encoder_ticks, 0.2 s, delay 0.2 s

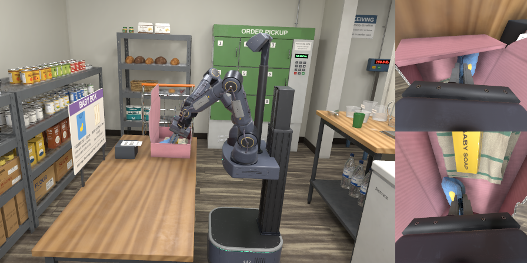R joints -2 37 37 108 -67 40 -16, 482 14 84, 42 25 -87, -90 -2 -44, 8. L joints -6 19 7 117 -32 23 -57, 480 120 83, 43 -23 -87, 90 2 44, 7. Torso joints 415. Base. Camera 308 1757 666, 2 -95 -30, -100 -3 4
2030,2464,2471,3282,1282,2499,1865,8,1985,2268,2129,3375,1684,2308,1395,7,415,0,0,2048

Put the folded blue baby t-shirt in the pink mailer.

2024,2471,2457,3320,1270,2479,1902,6,1980,2275,2115,3414,1674,2288,1413,5,415,0,0,2048
